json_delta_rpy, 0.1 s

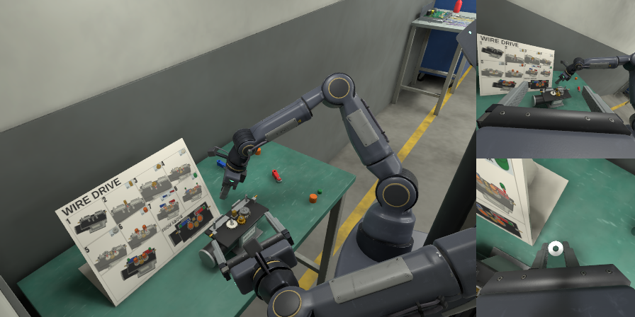R 590 -130 880, 33 10 -94, 28 -96 0, 29. L 371 235 1144, 65 -73 -21, -68 -68 26, 110. Base. Camera 196 664 1664, 32 -75 -59, -93 -38 -2

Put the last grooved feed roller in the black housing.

{"right": {"position": {"x": -9.0, "y": 14.3, "z": 13.7}, "rotation": {"roll": 0.0, "pitch": -0.1, "yaw": 3.5}, "grip": 0.17}}
